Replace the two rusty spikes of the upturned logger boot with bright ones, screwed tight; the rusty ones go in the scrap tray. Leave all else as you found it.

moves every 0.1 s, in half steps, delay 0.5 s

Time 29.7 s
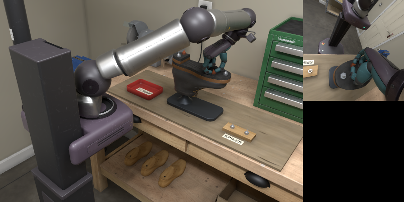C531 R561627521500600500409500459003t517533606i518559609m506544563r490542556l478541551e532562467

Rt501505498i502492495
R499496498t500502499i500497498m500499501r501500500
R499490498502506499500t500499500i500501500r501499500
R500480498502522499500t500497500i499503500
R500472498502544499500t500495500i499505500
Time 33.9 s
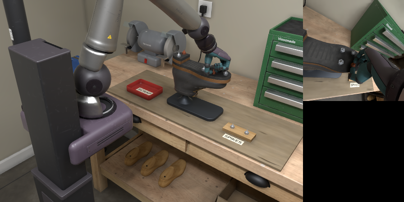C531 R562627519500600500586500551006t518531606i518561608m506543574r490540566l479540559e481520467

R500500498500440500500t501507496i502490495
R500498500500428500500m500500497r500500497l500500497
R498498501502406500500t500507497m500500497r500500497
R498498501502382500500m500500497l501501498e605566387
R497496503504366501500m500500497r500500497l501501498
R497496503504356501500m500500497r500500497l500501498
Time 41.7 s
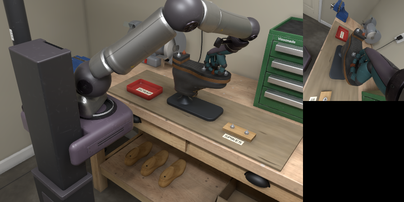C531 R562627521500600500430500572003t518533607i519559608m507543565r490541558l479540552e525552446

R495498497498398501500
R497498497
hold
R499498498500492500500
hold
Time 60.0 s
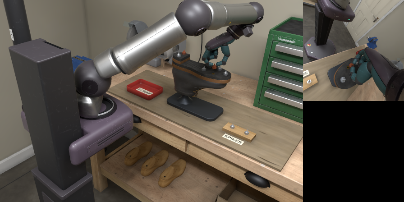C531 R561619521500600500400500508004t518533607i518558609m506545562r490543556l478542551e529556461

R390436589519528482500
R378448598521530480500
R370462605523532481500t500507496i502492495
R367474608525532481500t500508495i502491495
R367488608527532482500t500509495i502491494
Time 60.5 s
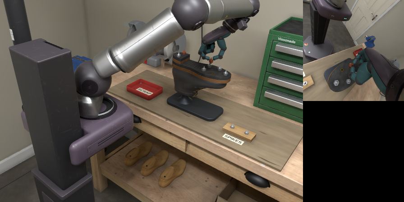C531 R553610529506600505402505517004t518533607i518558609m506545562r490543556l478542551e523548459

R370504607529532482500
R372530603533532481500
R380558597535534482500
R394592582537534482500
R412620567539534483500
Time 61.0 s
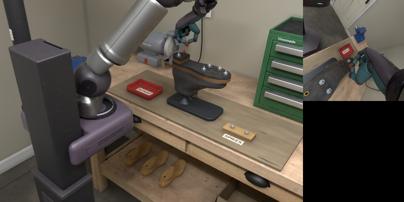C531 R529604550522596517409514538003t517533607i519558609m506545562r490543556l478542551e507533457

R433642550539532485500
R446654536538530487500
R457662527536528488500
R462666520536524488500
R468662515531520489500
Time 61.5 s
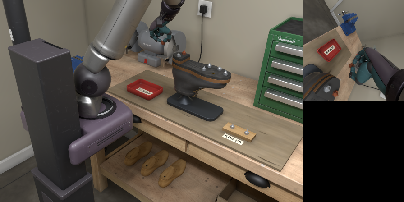C531 R510616567537588529420514559003t517533607i518558609m506545562r490543556l478542551e498527461

R473652510525516492500e594622605
R481628504516510494500
R488602499
R495564497
hold
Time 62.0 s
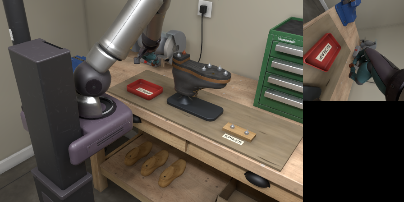C531 R502646575550576541434504575004t517533607i518558609m506545562r490543556l478542551e510538477

hold
hold
hold
hold
hold
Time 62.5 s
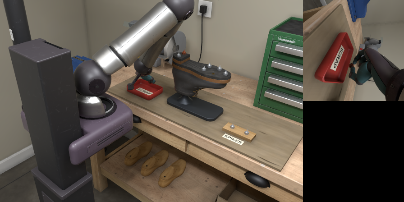C531 R500665575554572543437500578004t517533607i518558609m506545562r490543556l478542551e521555489

hold
R502498499
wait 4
R499510498
R499522498
R499536496
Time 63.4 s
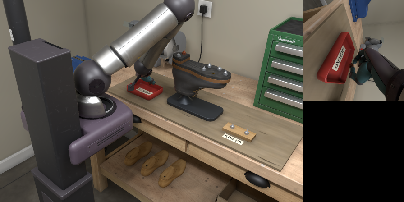C531 R500665576554572543437500578004t517533607i518558609m506545562r490543556l478542551e521555489

R499540496
R499538496
R499530498
R499520498
hold
hold
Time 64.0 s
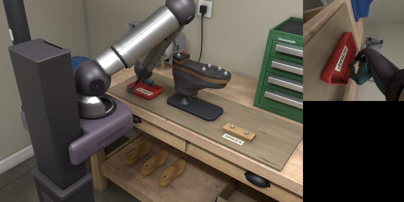C531 R500670575554572543437500578004t517533607i518558609m506545562r490543556l478542551e523559491

hold
Rt502506497i501493497
R501500496t501502499i501497499
Rt500499500i500501500
R500494498t500496501i500503500
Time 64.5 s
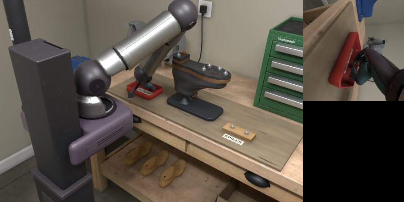C531 R500673575554572544437500578003t516533607i518558608m506545562r490543556l478542551e525563493

R500470498t500494501i499506500e493478486
R501440496t501494501i499509500m500499505r500498504l501498502e480448471
R502404484500498500500t501496499m500498507r500499503l501498503e466416443
R506378468500492498500m500499508r500498507l501498506e455394413
R510370441499486496500t500500499m500500506r500500504l500499505e454390374
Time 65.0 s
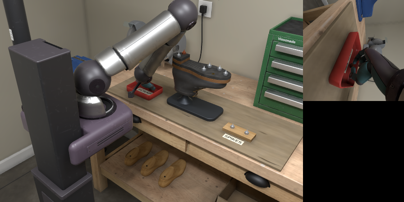C531 R500674575554572543437500578005t516532607i518559608m506545562r490543556l478542551e525562493

R516372415498480493500i500500499m500500505r500500504
R519382402498476493500r500500502l500500502
R520390398498476493500r500500502l500500502
R522396398498476493500
R524398399496478493500r500499501
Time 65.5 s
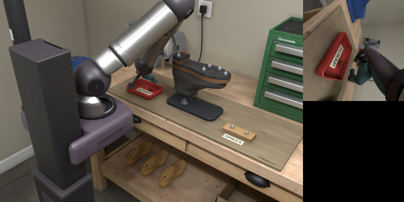C531 R501654570553572546434501575015t517526606i517568608m506544572r490541563l479539557e519547481

R531400394496478493500r500499501
R543402389495480495500
R555406382494484501500e464592298
R569414377491488504500e460598324
R582424374489492510500e456590356
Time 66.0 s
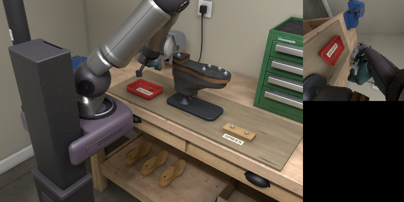C531 R504634553548571552424505565014t517526606i517568607m506543574r490541565l478539560e512538443

R592438374486498515500e456572393
R599452378483502521500
R607466382480508524500
R614478385477512525500
R620488387477516527500
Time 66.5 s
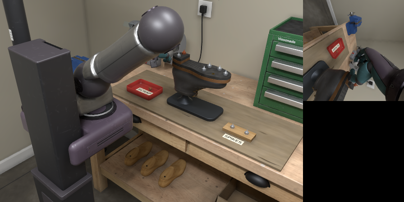C531 R514617531543573553417508556014t517526606i517568607m506543574r490540566l478539560e504553406

R621498389475520529500
R625506392475524529500e514490518
R627520401474530531500e526484531
R630538412476538533500
R628562430478550534500
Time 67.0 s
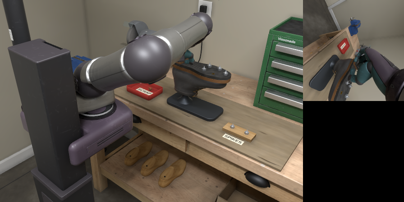C531 R534611507533585541419503559014t517526606i517568607m506543574r490540566l478539560e499560396

R622590453479560534500
R608612481482570531500
R588630509487576528500
R571640531491580522500
R557648547491580520500
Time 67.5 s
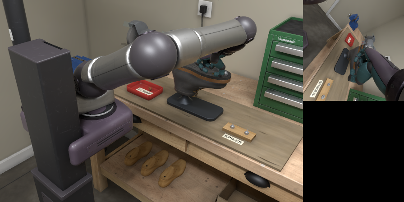C531 R559616487520596521433498574014t517526606i517568607m506543574r490540566l478539560e504559401

R549646551492578517500
R543640551493572513500
R535624543494560509500
R521596532495540505500
R510568519498524501500
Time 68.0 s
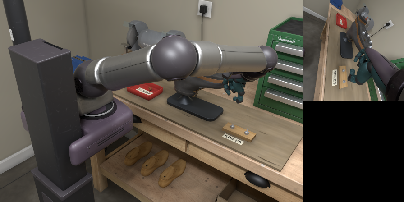C531 R576640487506600506477496597014t517526606i517568607m506543574r490540566l478539560e515564408

R504544511500512500500
R499526504500506500500
hold
R498506501
hold
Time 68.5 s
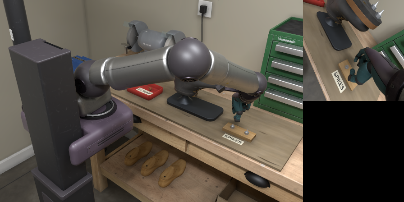C531 R583663494500600500514500599014t517526606i517568607m506543574r490540566l478539560e524569416

hold
hold
hold
hold
R496498501
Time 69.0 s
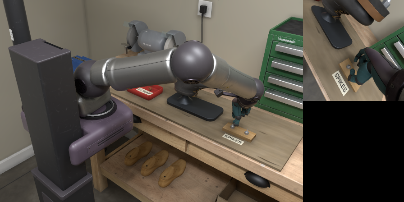C531 R583666495499600500516500599014t517526606i517568607m506543574r490540566l478539560e525570417

hold
hold
R496498501
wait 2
R498508501500502500500
R498520501
R498532501
R498536501
R498534500
R496528499
R498518500
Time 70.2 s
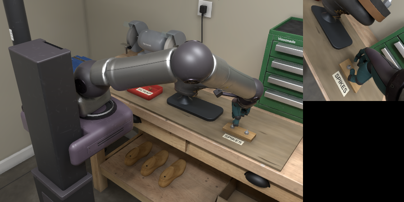C531 R583667495499600500517500599014t517526606i517568607m506543574r490540566l478539560e525571417

hold
hold
hold
hold
R496500499t501505500i500495500
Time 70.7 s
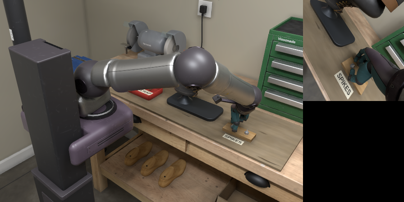C531 R583674495499600500517500599014t517526606i517568607m506543574r490540566l478539560e527575417

hold
Ri500495500
R498500500i501495500
Rt500501500i501495500
Rt500502500i501495500
R498498500t500501500i499500500
Rt500501499i500498499m500500499l501500499
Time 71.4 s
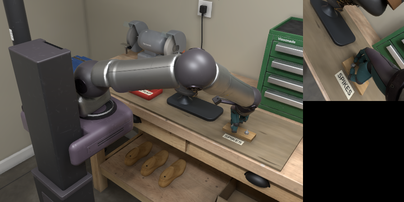C531 R583675495499600500517500599008t518530606i518564608m506543574r490540566l478539560e527575417

R498494500t501504497i501495497m500500497r500500497l501500497
R498490500t501506496i502493496
R498482500t500506497m500500497r500500497
R496478499t500507497i501492496m500500497r500500497l501501497e493492494
R496472499m500500497
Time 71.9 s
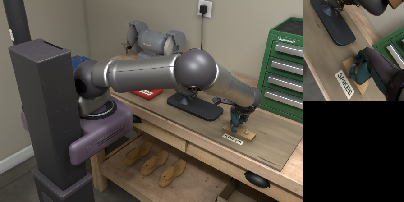C531 R583675495499600500517500599005t518532607i518560608m507543574r490540566l478539560e527575417

R496470499m500500497r500500497
R498472500m500500497r500500497l500500498
R498478501
Rm500500497r500501498l500500498
hold
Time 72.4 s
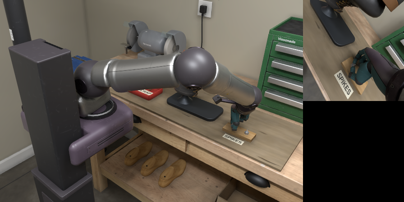C531 R583672495499600500517500599003t518533606i519559608m507543569r490540561l479540555e526574417

hold
Rm500501498r499501499l500501499
hold
hold
R494470499500498500500i502491496m500501500r500501499l500501499
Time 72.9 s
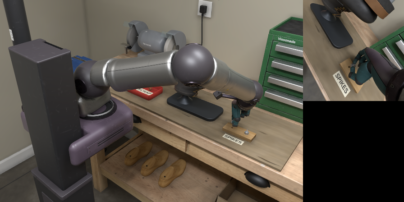C531 R583668495499600500517500599003t518533606i518559608m507543565r490541558l479540552e525572417

R489444493500494500500
R467418476500480498500
R441412455500462498500
R413414434500446500500
R395422423500434500500
R385422421500424502500
